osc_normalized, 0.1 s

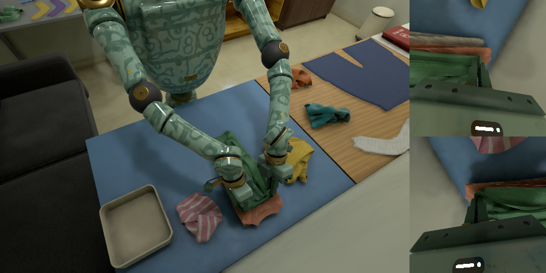R 677 -51 69, 48 15 -86, -88 9 -48, 3. L 675 62 67, 49 -16 -86, 87 8 48, 5. Base. Camera 773 -265 746, -49 27 -83, 45 89 2

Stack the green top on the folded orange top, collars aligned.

[0.008, 0.002, 0.003, 0.000, 0.000, 0.000, 0.67, 0.008, 0.000, 0.002, 0.000, 0.000, 0.000, 0.73, 0.000, 0.000, 0.000]
